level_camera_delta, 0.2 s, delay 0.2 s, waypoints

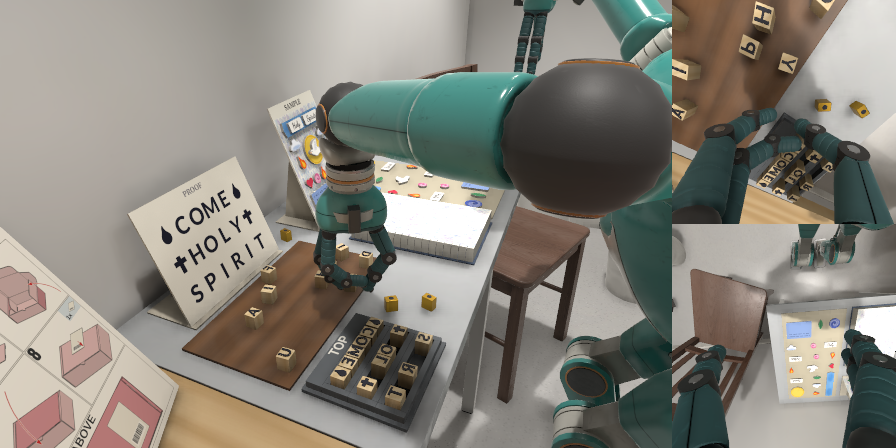R 383 180 995, 0 100 0, -47 0 -88, 126, tips 0 -75 146, 12 74 147, -12 74 147. L 7 382 541, 0 100 0, 100 0 8, 6, tips 0 20 146, 12 -16 147, -12 11 130. Base. Camera 1223, -2 47 88, 100 4 0

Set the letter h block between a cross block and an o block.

R500500499500500500500 L475505580500492500501t500500500i500500500m500500500 B500500500
